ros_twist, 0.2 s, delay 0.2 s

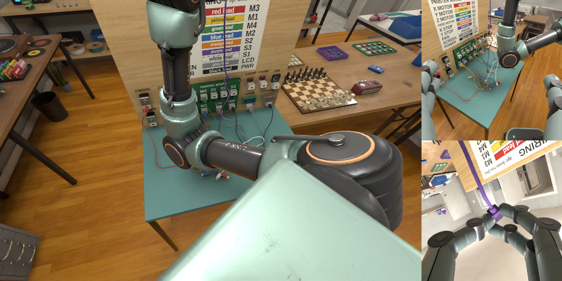R 450 -432 650, 38 -90 -20, 90 31 31, 0, tips 0 -5 142, 12 16 148, -12 2 141. L 431 128 554, 0 -96 -29, -100 0 0, 126, tips 0 75 145, 12 -74 147, -12 -74 147. Base. Camera 109 -51 746, 45 -43 -78, -68 -73 0

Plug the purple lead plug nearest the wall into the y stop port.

right_twist: {linear: {x: 0.003, y: -0.004, z: -0.002}, angular: {x: 0.00, y: 0.00, z: 0.00}}
right_gripper: {position: 0.000}
right_thumb: {thumb_x: 0.000, thumb_y: 0.000, thumb_z: 0.000}
right_index: {index_x: 0.000, index_y: 0.000, index_z: 0.000}
right_middle: {middle_x: 0.000, middle_y: 0.000, middle_z: 0.000}
left_twist: {linear: {x: 0.004, y: -0.004, z: -0.001}, angular: {x: 0.00, y: 0.00, z: 0.00}}
left_gripper: {position: 0.126}
left_thumb: {thumb_x: 0.000, thumb_y: 0.000, thumb_z: 0.000}
left_index: {index_x: 0.000, index_y: 0.000, index_z: 0.000}
left_middle: {middle_x: 0.000, middle_y: 0.000, middle_z: 0.000}
cmd_vel: {linear: {x: -0.153, y: 0.027}, angular: {z: -0.01}}
